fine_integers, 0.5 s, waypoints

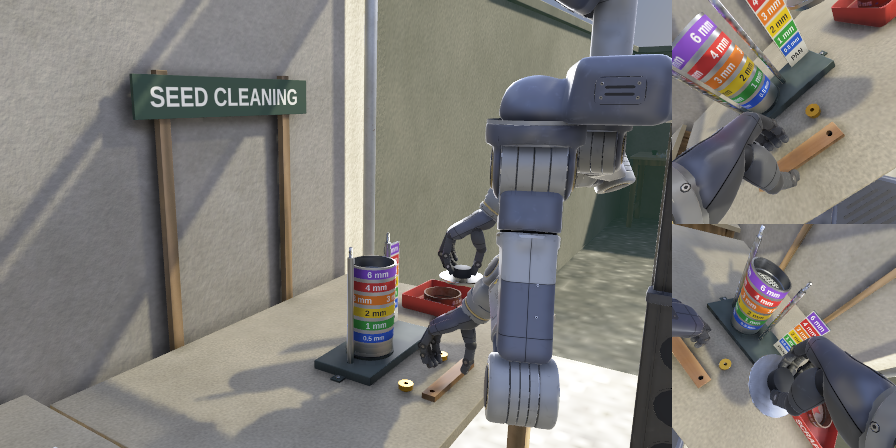R 327 -178 185, 0 0 -100, 94 33 0, 32, tips 15 23 124, 21 70 125, 4 70 125, -13 63 122, -28 66 109. L 273 -3 42, 0 0 -100, -99 10 0, 45, tips 15 -17 124, 21 -77 125, 4 -77 125, -12 -78 122, -28 -79 109. Base. Camera -139 1008 561, 55 -81 -21, -83 -56 0
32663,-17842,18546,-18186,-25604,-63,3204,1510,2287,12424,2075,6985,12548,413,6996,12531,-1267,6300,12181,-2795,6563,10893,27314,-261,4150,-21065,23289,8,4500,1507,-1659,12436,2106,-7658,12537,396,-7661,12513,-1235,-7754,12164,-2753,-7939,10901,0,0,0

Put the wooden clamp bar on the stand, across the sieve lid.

36388,-1556,26268,-19250,-24778,7,1849,1746,4953,11615,2000,5317,12048,439,6060,12232,-1269,6349,12184,-2787,6601,10892,27404,-215,4062,-21064,23289,13,4515,1519,-1609,12438,2102,-7678,12536,396,-7622,12523,-1238,-7741,12164,-2749,-7956,10961,-13,-22,0
